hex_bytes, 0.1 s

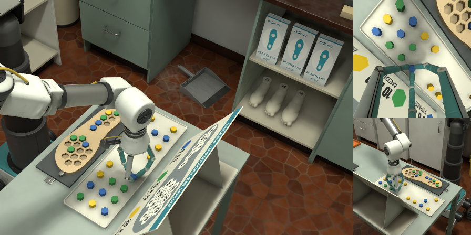R -28 1121 784, 0 100 0, 23 0 97, 15, tips 0 -14 199, 12 7 199, -12 7 199. Camera 1143, 7 74 67, 100 -9 0

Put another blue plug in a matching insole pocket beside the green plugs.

83680D7A17FC80281CFFB800800800800800800800800800
